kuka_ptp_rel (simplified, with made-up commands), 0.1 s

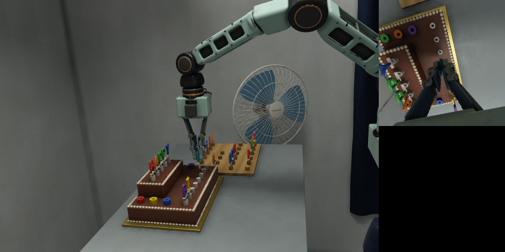R joints -32 49 -42 79 34 65 75, 610 70 147, 0 0 -100, -100 -1 0, 6. Torso joints 440. Base. Camera 302 1108 539, 29 -92 -27, -96 -28 -8

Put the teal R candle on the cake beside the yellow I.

PTP_REL {A1 -2.14, A2 1.21, A3 -1.33, A4 -1.19, A5 1.42, A6 0.89, A7 1.32}
GRIP(0.0)
